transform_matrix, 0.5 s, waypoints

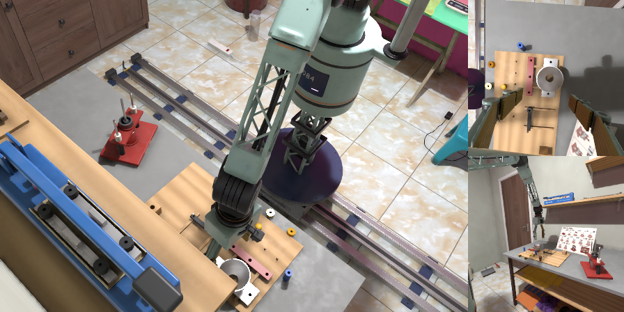R 880 217 164, -2 -1 -100, 100 -6 -2, 125. Camera 1284 482 1262, -49 -34 -80, -65 76 7
matrix: 0.059 0.998 -0.016 0.880 0.998 -0.059 -0.013 0.217 -0.014 -0.015 -1.000 0.164; gripper: 0.125

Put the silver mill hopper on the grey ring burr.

matrix: 0.003 1.000 0.002 0.890 1.000 -0.003 -0.001 0.254 -0.001 0.002 -1.000 0.112
